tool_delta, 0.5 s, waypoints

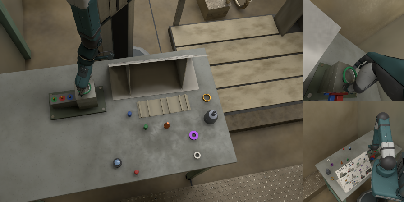R -194 1143 496, -13 99 4, -29 0 -96, 34, tips 15 13 125, 15 80 125, 6 44 63. Base. Camera 1296, 7 93 36, 100 -8 0

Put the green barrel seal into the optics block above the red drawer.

R501501510500500500485t501509499i501493499m500500500 B500500500
